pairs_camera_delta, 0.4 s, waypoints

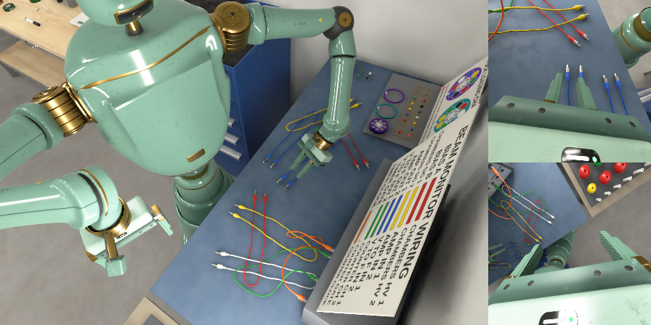R -205 165 630, 11 56 82, -83 51 -23, 110. L 181 28 1082, -50 71 49, -47 -70 54, 28. Base. Camera 993, -11 -56 -82

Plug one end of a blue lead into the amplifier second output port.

R: position x=+0 y=+0 z=+0 | L: position x=-2 y=+15 z=+28 rotation rx=-1.6 ry=-5.7 rz=-8.6
